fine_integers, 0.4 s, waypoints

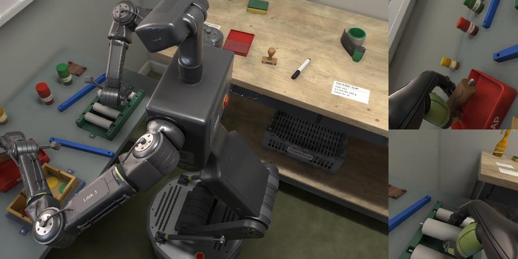R 416 -147 74, 46 -10 -88, -12 -99 5, 29, tips 14 21 124, 24 65 126, 6 66 125, -10 43 56, -22 42 51. L 612 220 93, 44 19 -88, -67 72 -18, 29, tips 15 -25 124, 24 -70 125, 6 -70 125, -10 -43 56, -22 -42 51. Base. Camera -201 628 1147, 19 -55 -81, -95 -33 0
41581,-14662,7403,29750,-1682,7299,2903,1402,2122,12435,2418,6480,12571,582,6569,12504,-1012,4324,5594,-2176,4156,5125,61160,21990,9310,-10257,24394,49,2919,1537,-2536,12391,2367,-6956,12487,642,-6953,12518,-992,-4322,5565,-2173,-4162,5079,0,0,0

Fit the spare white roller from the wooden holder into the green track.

41536,-14666,7202,29789,-1689,7280,1411,1720,4403,11842,2218,5180,12071,543,5610,12130,-1025,4354,5569,-2136,4155,5128,61959,23531,9019,-10654,24144,154,1461,1595,-4516,11802,2274,-6112,12300,542,-5886,12209,-1004,-4350,5541,-2099,-4079,5171,4,0,1
